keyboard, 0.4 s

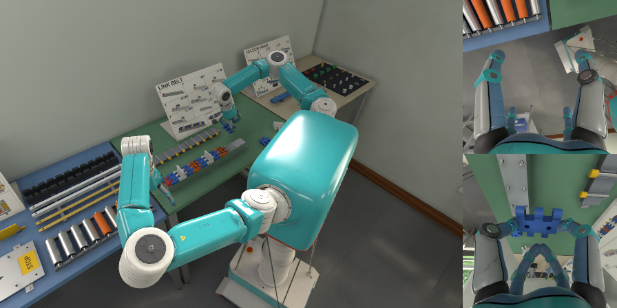R 28 805 1048, 27 93 24, -2 -25 97, 39, tips 0 -47 123, 40 0 123, 0 6 114, -5 0 113. L -238 700 513, 0 100 0, 28 0 96, 126, tips 0 73 123, 73 0 123, 0 -73 123, -73 0 123. Base. Camera 951, 2 70 72, 100 -2 0

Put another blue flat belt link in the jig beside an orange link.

R> a8 f38 s60 e1 x15 index 1 0 0
